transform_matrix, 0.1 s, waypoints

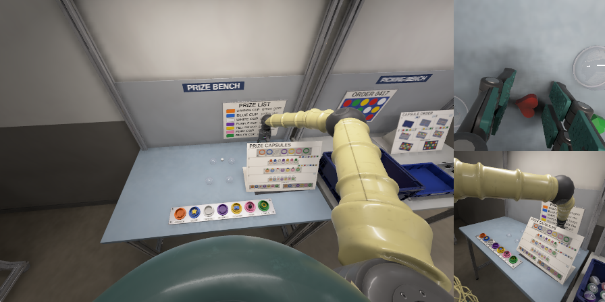R 907 -418 26, 0 0 -100, 35 94 0, 44. Base. Camera 130 -15 827, 69 -12 -72, -17 -99 0
matrix: -0.936 0.353 -0.002 0.907 0.353 0.936 -0.002 -0.418 0.001 -0.003 -1.000 0.026; gripper: 0.044
base: 0.000 0.000 0.000

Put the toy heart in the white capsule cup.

matrix: -0.932 0.362 -0.006 0.906 0.362 0.932 -0.002 -0.417 0.005 -0.004 -1.000 0.025; gripper: 0.024
base: 0.000 0.000 0.001
